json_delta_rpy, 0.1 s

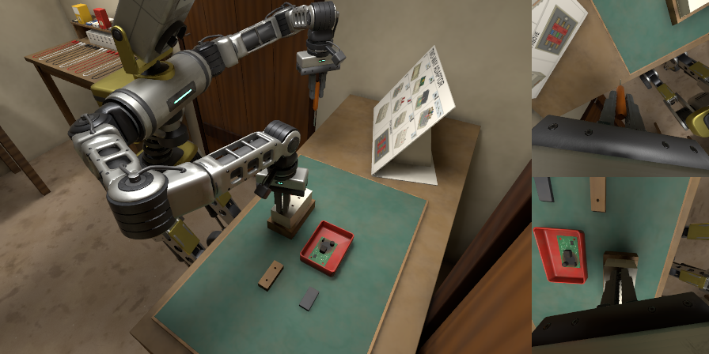R 426 -97 101, 0 0 -100, -99 -13 0, 6. L 399 240 236, 0 1 -100, -79 -62 -1, 15. Base. Camera 618 -555 668, -33 65 -68, 91 41 -5

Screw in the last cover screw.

{"right": {"grip": 0.19}, "left": {"grip": 0.00}}
